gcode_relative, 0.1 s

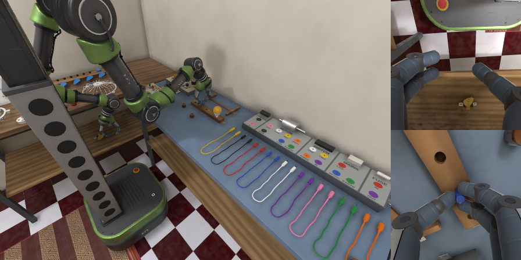R 579 -142 845, -7 3 -100, -93 35 8, 1, tips 0 -8 145, 12 11 146, -12 8 146. L 104 219 619, 0 0 -100, -99 12 0, 40, tips 0 29 145, 12 -28 147, -12 -28 146. Base. Camera -31 -824 1413, 48 59 -65, 77 -64 0

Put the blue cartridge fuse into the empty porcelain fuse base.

T1 G91 G1 X0.2 Y-0.1 Z3.6 A0.0 B0.0 C0.0 S0.0
T2 G91 G1 X0.0 Y0.0 Z0.0 A0.0 B0.0 C0.0 S40.2
